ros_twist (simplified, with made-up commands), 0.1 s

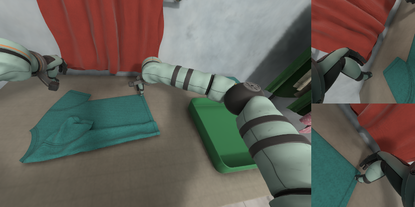R 741 -167 754, 0 0 -100, 100 0 0, 27, tips 13 20 105, 18 59 105, 3 59 105. L 757 136 863, 40 14 -91, -85 44 -31, 30, tips 13 -18 104, 18 -60 105, 4 -61 105. Base. Head -21 24. Camera 283 -32 1159, 63 -32 -71, -32 -94 13

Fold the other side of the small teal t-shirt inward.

right_twist: {linear: {x: 0.000, y: 0.000, z: 0.000}, angular: {x: 0.00, y: 0.00, z: 0.00}}
right_gripper: {position: 0.027}
right_thumb: {thumb_x: 0.000, thumb_y: 0.000, thumb_z: 0.000}
right_index: {index_x: 0.000, index_y: 0.000, index_z: 0.000}
right_middle: {middle_x: 0.000, middle_y: 0.000, middle_z: 0.000}
left_twist: {linear: {x: -0.070, y: 0.015, z: -0.092}, angular: {x: -0.52, y: 0.81, z: 0.88}}
left_gripper: {position: 0.030}
left_thumb: {thumb_x: 0.000, thumb_y: 0.000, thumb_z: 0.000}
left_index: {index_x: 0.000, index_y: 0.000, index_z: 0.000}
left_middle: {middle_x: 0.000, middle_y: 0.000, middle_z: 0.000}
cmd_vel: {linear: {x: 0.000, y: 0.000}, angular: {z: 0.00}}
head: {pan: 0.00, tilt: 0.00}
